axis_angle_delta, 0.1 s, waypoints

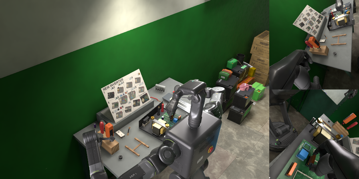R 389 -372 63, 0 0 -100, -11 99 0, 12, tips 15 30 124, 15 68 125, 6 45 63, -10 42 56, -22 42 51. L 365 341 273, 0 0 -100, -70 71 0, 27, tips 16 -18 107, 16 -76 107, 6 -43 74, -10 -40 66, -21 -39 60. Base. Camera -477 882 1375, 59 -57 -57, -70 -71 -1

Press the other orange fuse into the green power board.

right position: 0.0 -0.1 -0.3; rotation: 0.09 -0.99 0.06 0.5; gripper: 0.0; thumb: 0.2 1.8 -0.6; index: 0.3 -1.9 -0.6; middle: 0.0 0.0 0.0; ring: 0.0 -0.1 0.1; little: 0.1 -0.1 0.1
left position: 0.0 0.1 0.0; rotation: 0.09 -0.50 -0.86 0.6; index: 0.1 -0.1 0.0; middle: 0.0 0.0 -0.1; ring: 0.0 0.0 0.0; little: 0.0 0.0 0.0
base: 0.0 0.0 0.0
